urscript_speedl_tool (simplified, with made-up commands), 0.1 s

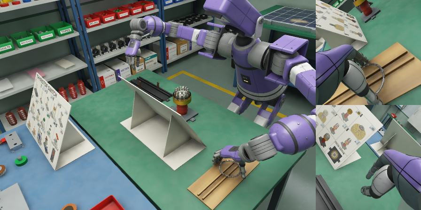R -163 592 1213, 1 100 0, -42 0 -91, 11, tips 15 29 124, 15 66 126, 7 44 74, -10 40 66. L 232 769 633, 0 100 0, 65 0 -76, 96, tips 15 10 124, 21 -104 125, 4 -104 126, -13 -105 122. Base. Camera 794, -4 58 81, 100 7 0

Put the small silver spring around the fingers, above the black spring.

right: speedl(in_tool([0.000, 0.000, 0.000, 0.00, 0.00, 0.00]), a=5)
right: rq_move(227)
right: set_thumb([0.000, 0.000, 0.000])
right: set_index([0.000, 0.000, 0.000])
right: set_middle([0.000, 0.000, 0.000])
right: set_ring([0.000, 0.000, 0.000])
left: speedl(in_tool([0.000, 0.000, 0.006, 0.00, 0.00, 0.00]), a=5)
left: rq_move(19)
left: set_thumb([0.000, -0.035, 0.004])
left: set_index([0.000, 0.026, 0.004])
left: set_middle([0.000, 0.021, 0.000])
left: set_ring([0.000, 0.026, 0.000])
set_base([0.000, 0.000, 0.00])
